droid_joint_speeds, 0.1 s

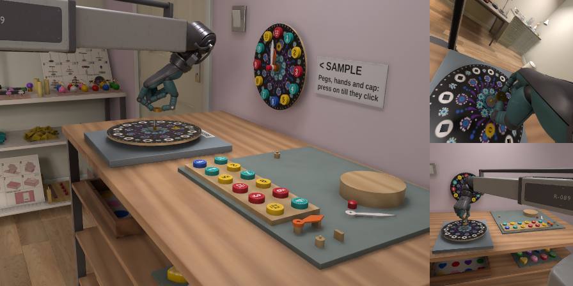R joints -20 86 314 31 -107 -121, 690 327 94, -1 -1 -100, -82 57 0, 4, tips 17 30 104, 18 65 105, 7 33 70, -8 29 64, -17 31 57. Torso joints 705. Base. Camera 137 -738 350, 55 79 -27, 82 -57 2

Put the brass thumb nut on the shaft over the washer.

[-0.03, -0.02, 0.004, 0.01, 0.03, 0.01, 1.00, 0.000, 0.000, 0.000, 0.000, 0.000, 0.000, 0.000, 0.000, 0.000, 0.000, 0.000, 0.000, 0.000, 0.000, 0.000, 0.000, 0.000, 0.000, 0.00]
